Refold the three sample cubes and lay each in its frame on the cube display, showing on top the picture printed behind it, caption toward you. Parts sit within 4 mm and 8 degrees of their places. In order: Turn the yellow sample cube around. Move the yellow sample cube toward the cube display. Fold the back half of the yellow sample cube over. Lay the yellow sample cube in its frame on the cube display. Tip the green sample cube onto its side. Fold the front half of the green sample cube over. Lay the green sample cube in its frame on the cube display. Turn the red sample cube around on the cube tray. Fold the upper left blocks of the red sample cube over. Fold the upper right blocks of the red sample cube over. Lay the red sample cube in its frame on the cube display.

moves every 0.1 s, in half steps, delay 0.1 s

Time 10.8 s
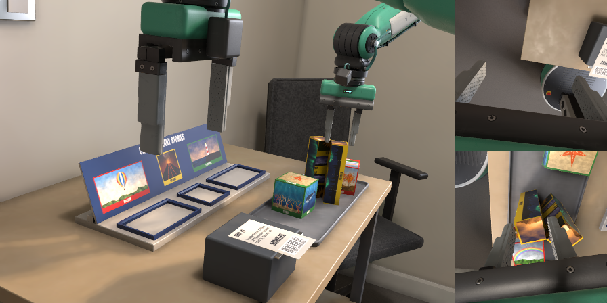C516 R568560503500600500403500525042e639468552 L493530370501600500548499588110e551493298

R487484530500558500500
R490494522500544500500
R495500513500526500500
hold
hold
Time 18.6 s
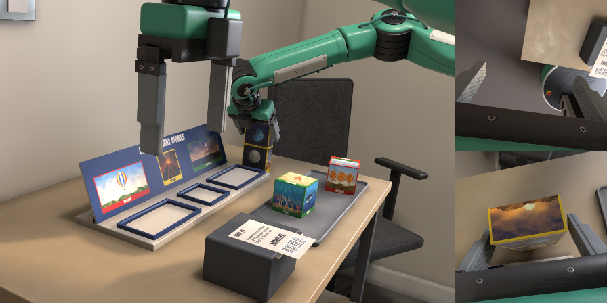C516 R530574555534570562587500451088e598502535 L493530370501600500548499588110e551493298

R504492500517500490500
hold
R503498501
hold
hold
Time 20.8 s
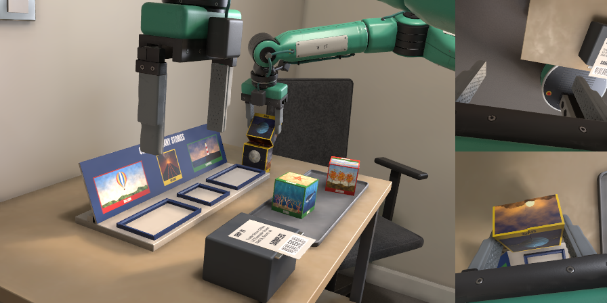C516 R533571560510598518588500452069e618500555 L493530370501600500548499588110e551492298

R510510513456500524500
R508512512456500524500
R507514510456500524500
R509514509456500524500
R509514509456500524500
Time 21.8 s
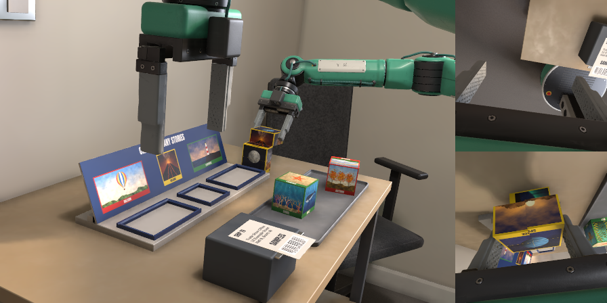C516 R535577565467573441588500452069e643526571 L493530370501600500548499588110e551493298

R504518500465500520500e497548495
R502524499477500513500
R501530497489500505508
R499534494496500502500
R498534490
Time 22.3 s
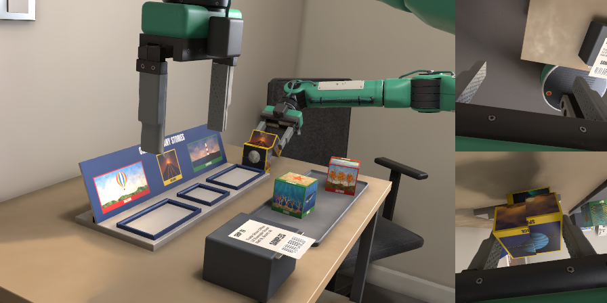C516 R536583566459552426587500451069e643538570 L493530370501600500548499588110e551493298

R495532485
R492530484
R492526482
R492522484
R496520486
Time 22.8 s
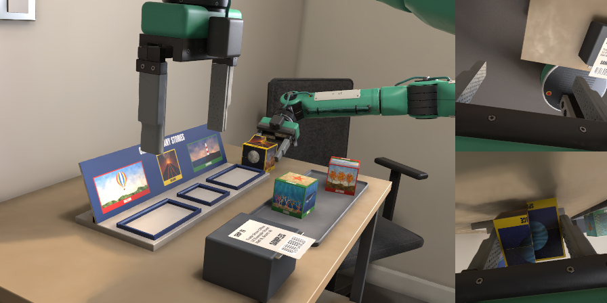C516 R534591562459552425587500451070e641542568 L493530370501600500548499588110e551493298

R498518490502500499508
hold
R500512496
hold
hold
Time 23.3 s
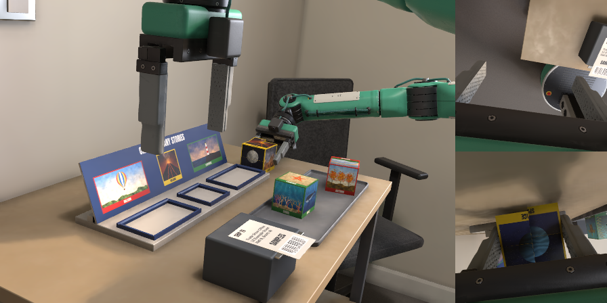C516 R533592561458552425587500451070e641543568 L493530370501600500548499588110e551493298

R501510497
hold
hold
R501508497502500499518
hold
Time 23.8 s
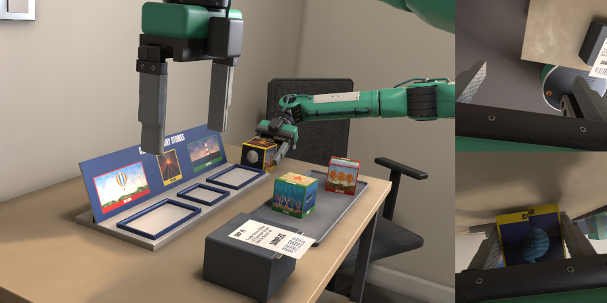C516 R533592560458552425587500451070e640543568 L493530370501600500548499588110e551493298

hold
hold
hold
hold
hold
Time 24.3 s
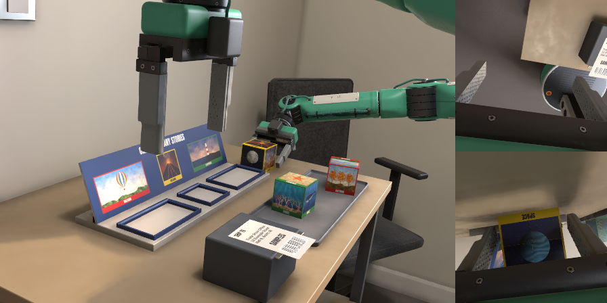C516 R533593560459553426587500451088e641543568 L493530370501600500548499588110e551493298

R502498499508500494500
R501496497519500489500
R499492494532500483500
R499492494542502476500
R497492495547502472500
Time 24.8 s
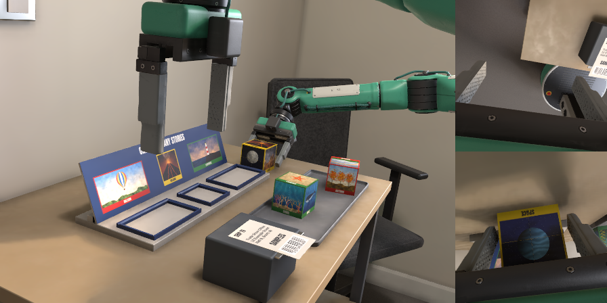C516 R532593559465569436587500451088e640538569 L493530370501600500548499588110e551493298

R497496495548502471500e462430489
R497498495549502473500
R500500496549502473500
R499504494548500471500
R497504495547500474500
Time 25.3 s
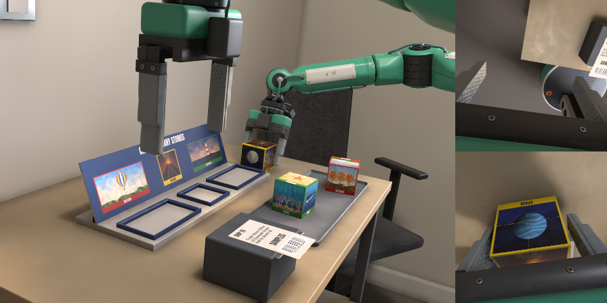C516 R531593558486596475586499449088e632520566 L493530370501600500548499588110e551493298

R498502496537502481500
R501500497525502486500
R504500498512500492500
hold
hold
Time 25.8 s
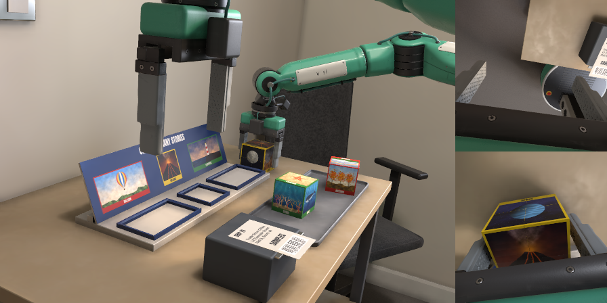C516 R531594557500600500586500449088e621513560 L493530370501600500548499588110e551493298

R502500499
R500500496
R499500494
R500498496
hold
R502498499
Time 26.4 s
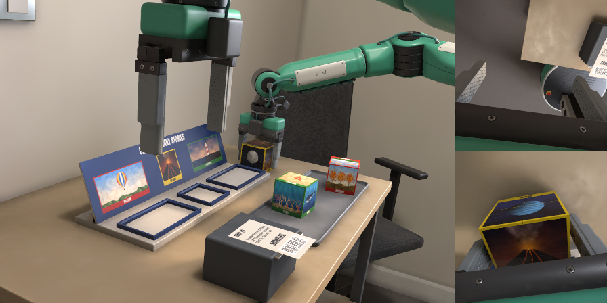C516 R530594556500600500586500449088e621513559 L493530370501600500548499588110e551493298

hold
hold
R503498501500500500476
hold
hold
hold
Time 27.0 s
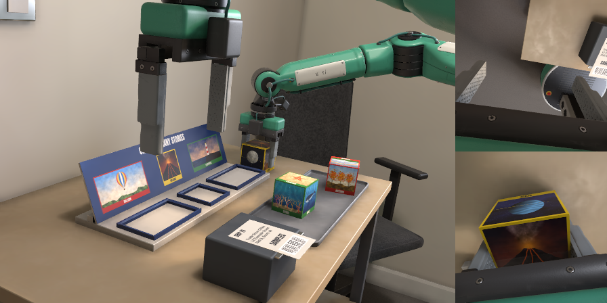C516 R530594556500600500586500449069e621513559 L493530370501600500548499588110e551493298

R502496499
R503484497500500500494
R501468493500496500500
R493448479500486500500
R484434461500474500500
R476438438500458500500
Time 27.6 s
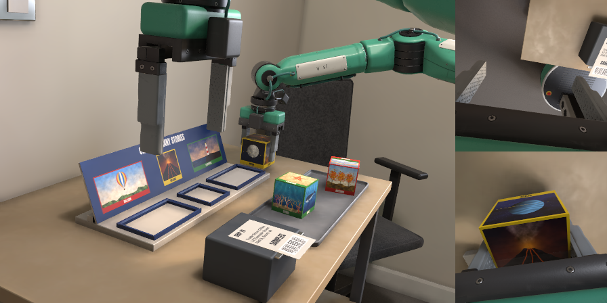C516 R529588554500600500588500453069e620510559 L493530370501600500548499588110e551493298

R468452420500446500500e463482467
R464470411500438500500e452488458
R460482408500432500500e448498454
R461492406500428500500e447508452
R461500406498426501500e445512448
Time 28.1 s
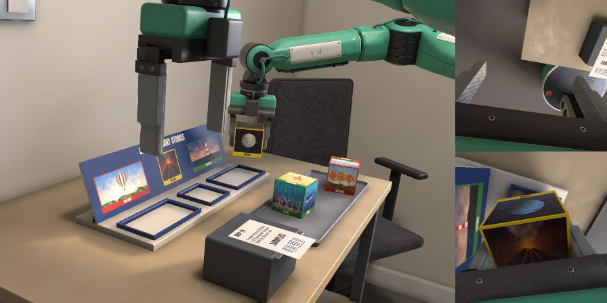C516 R520577533500600500600500503069e611505550 L493530370501600500548499588110e551493298

R462504407498428501500
R461504406501428502500
R459508406501432502500
R460512408500438500500
R460516417500446500500
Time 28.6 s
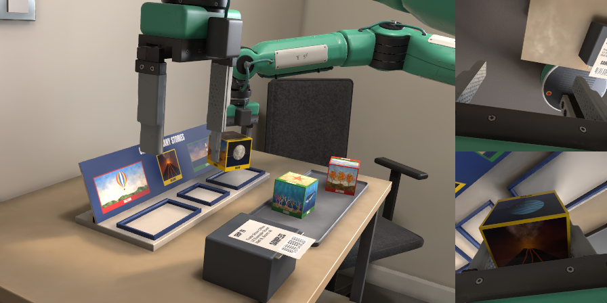C516 R508578507500600500576500565069e597509535 L493530370501600500548499588110e551493298

R462520432501456502500
R471518456501472502500
R483514477498486501500
R494508492
R502500499501500502500
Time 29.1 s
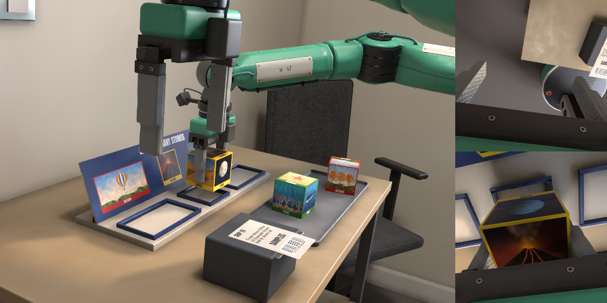C516 R499584491500600500549500587069e587515520 L493530370501600500548499588110e551493298

hold
R503496501
hold
hold
R503502501
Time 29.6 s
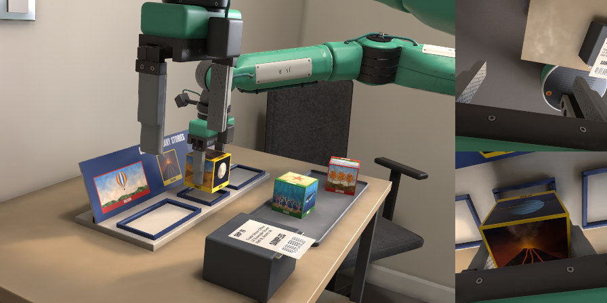C516 R498584491500600500549500587069e587515520 L493530370501600500548499588110e551493298

R501508502500498500500
R498516501
R498520501
R500518500
R503514501
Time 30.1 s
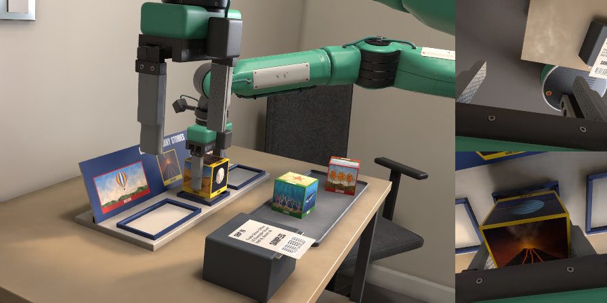C516 R498588491500600500548500588069e586518518 L493530370501600500548499588110e551493298

R503508501
R503504501
hold
hold
R503498501500500500517
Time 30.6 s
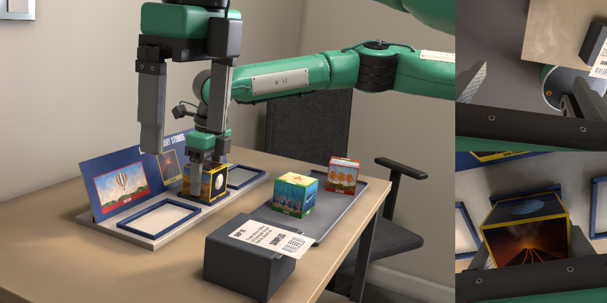C516 R497590491500600500548500588069e586519518 L493530370501600500548499588110e551493298

hold
hold
hold
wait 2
R504478500
R504454500
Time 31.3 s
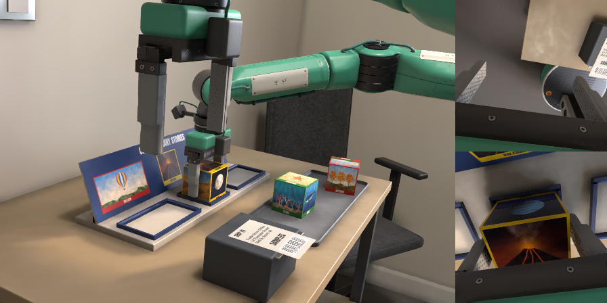C516 R497591491500600500548500588086e586519518 L493530370501600500548499588110e551493298

R510426498502506499500
R520410495505518497500
R541416488513540494500
R559438480521560493500e508438494
R569464477528574494500
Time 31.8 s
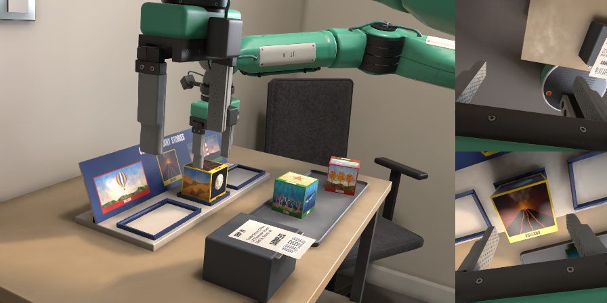C516 R502572489503600505561495579086e588508520 L493530370501600500548499588110e551493298

R572482476532582494500
R572494476534584498500
R571500478538582502500
R572506480541580508500
R574508479543578511500e493472461
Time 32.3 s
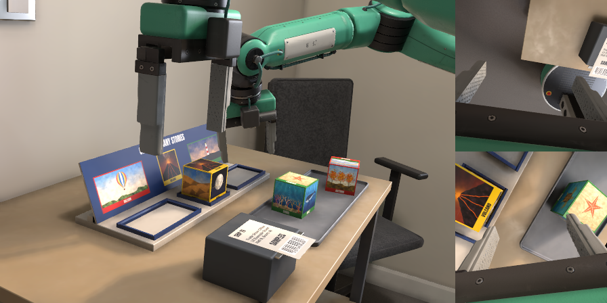C516 R520568483518594528597478513086e589495516 L493530370501600500548499588110e551493298

R576514483543572513500
R574520488542564514500
R557520496530544513500
R538518502517524508500
R521510502
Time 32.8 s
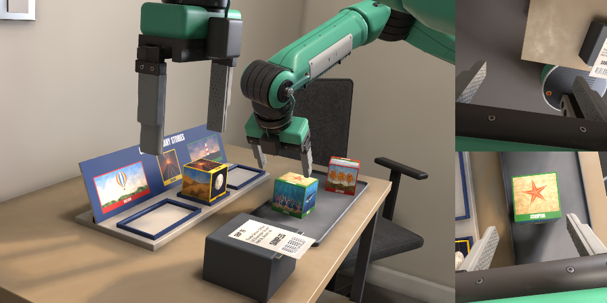C516 R538572479530583547586497450086e588489509 L493530370501600500548499588110e551493298

hold
R503498501500500500500
hold
R503500501
R505508506
R509518511
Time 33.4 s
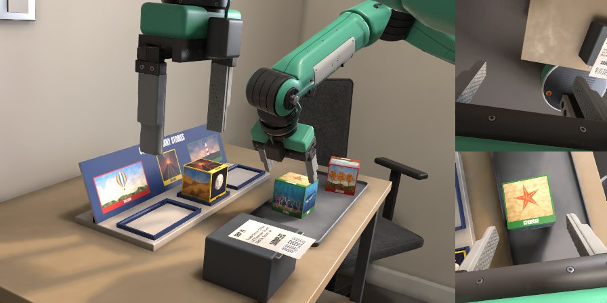C516 R541574479531582548584500446086e588489509 L493530370501600500548499588110e551493298

R517536523
R521552532
R524558537
R525556535
R520542524
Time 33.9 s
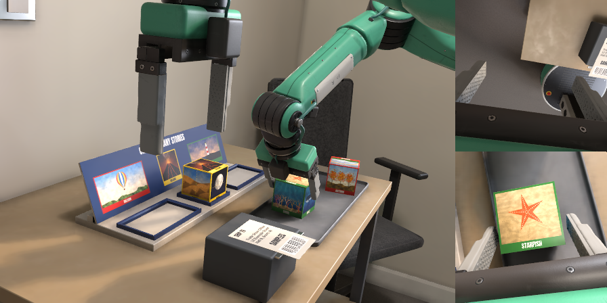C516 R545587487531582548584500446086e589494514 L493530370501600500548499588110e551493298

R511522515
R505508506
hold
hold
R503498501500500500478
hold
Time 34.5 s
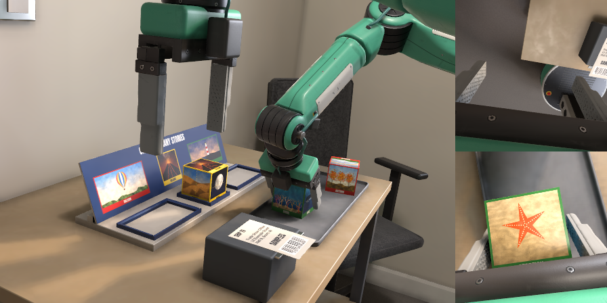C516 R547591490531582548584500446086e589497517 L493530370501600500548499588110e551493298

hold
hold
hold
R504488500501502502494
R505474502505508506500
R505462506514522516500
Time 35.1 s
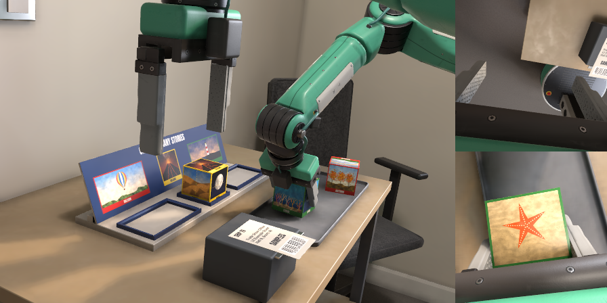C516 R547590490531582549583501445069e589497517 L493530370501600500548499588110e551493298

R507456510521538526500e507460486
R508462514527550534500
R512472517532554540500
R513482518533556542500
R514488520531556543500
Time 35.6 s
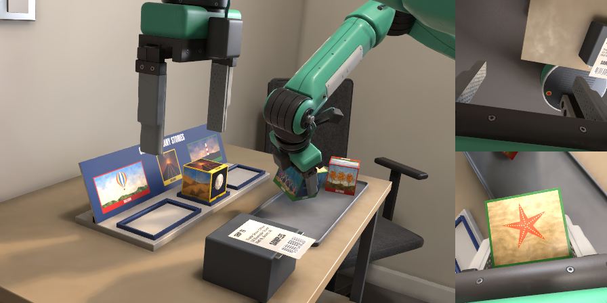C516 R549581493528578555550537422069e592486515 L493530370501600500548499588110e551493298

R514494520532554545500e502486490
R516498521532554547500e500502504
R515502519531554548500e499504503
R514504520529552548500e498500496
R513506518530550550500e498512505
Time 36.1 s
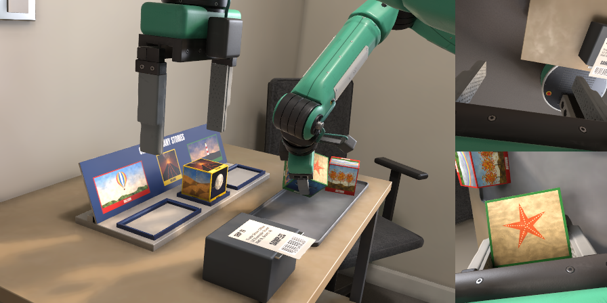C516 R552581498526573563485568428069e593483514 L493530370501600500548499588110e551492298

R513506518530550552500e496514506
R513508518529550553500e495504494
R515508517529548553500e496510500
R515510517528548556500e496522511
R514512520528548556500e495516504
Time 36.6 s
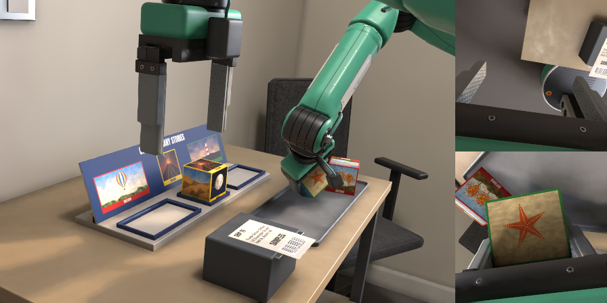C516 R555583503523566571426560468069e592485514 L493530370501600500548499588110e551492298

R514512520528546556500
R515512517527544558500
R514516516524540557500
R512518517521536550500
R508518514516524535500
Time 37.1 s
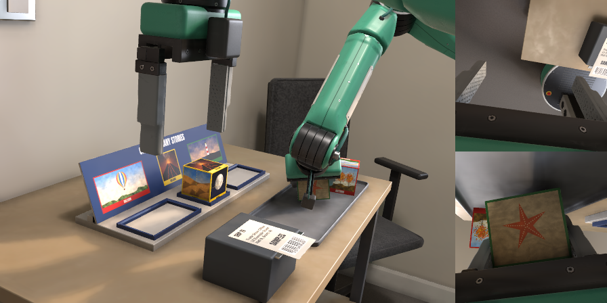C516 R559588508521559578402514515069e591487513 L493530370501600500548499588110e551493298

R505514506509514520500e494522505
Re496522511
hold
hold
R503502503500500500519
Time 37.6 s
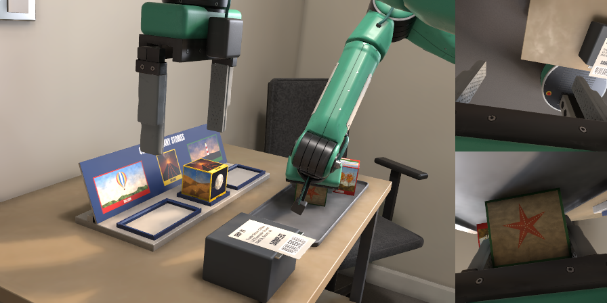C516 R559590509520557580403500524069e590490514 L493530370501600500548499588110e551492298

hold
hold
hold
R504496498498500501500
R504496498488500503500
